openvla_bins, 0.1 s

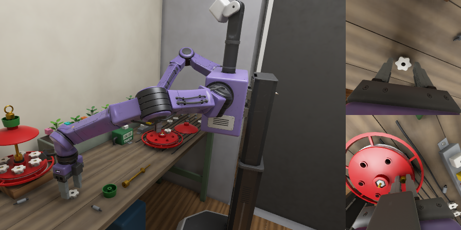R -89 85 1299, -5 94 34, -54 -31 78, 16. L -369 272 816, -5 94 34, 30 -31 90, 54. Base. Camera 1381, 5 -94 -33

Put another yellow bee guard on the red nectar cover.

128 128 128 128 128 128 0 128 129 129 128 128 128 146 128 128 128
